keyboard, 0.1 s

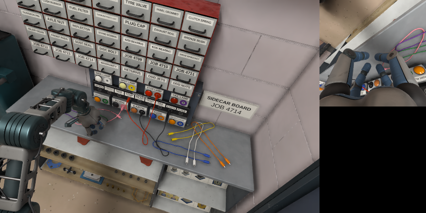R -211 854 668, 21 95 21, 10 -23 97, 34, tips 0 -26 157, 20 0 158, 0 27 157, -20 0 157. Base. Camera 1644, 10 70 71, 99 -14 0

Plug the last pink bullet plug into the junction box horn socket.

> a3 f5 w2 k1 e5 j3
